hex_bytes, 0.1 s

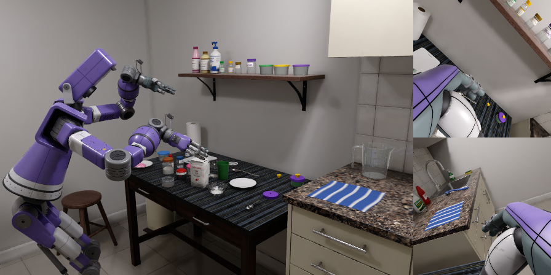R -38 391 1412, 74 57 37, 45 0 -90, 96, tips 15 -8 124, 21 103 125, 4 105 125, -12 105 122. L -205 153 1773, 84 33 -43, -32 -33 -89, 92, tips 15 8 124, 24 -98 125, 6 -102 125, -10 -40 66. Base. Camera 710, -1 23 97, 100 2 0

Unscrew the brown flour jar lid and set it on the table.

77C6F28248828267BA04F8017727D78008447EC8008267F38008008007677D38287387F99201498008008008008008008007E3800800800800800800800
